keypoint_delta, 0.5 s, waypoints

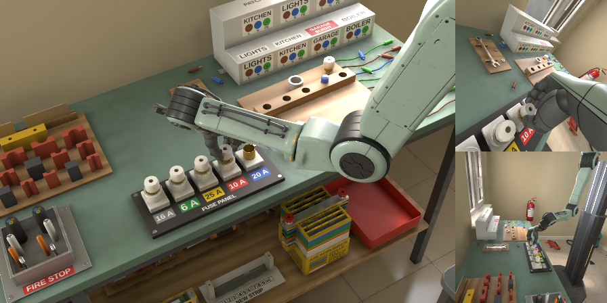R -61 886 877, 0 100 1, 60 0 80, 25, tips 18 34 148, 31 78 150, 8 77 149, -14 51 68. Base. Camera 975, -4 71 70, 100 6 0

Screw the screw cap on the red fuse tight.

R499500501501500505500500494t500499500i500501500m500501500r500499500 B500500500
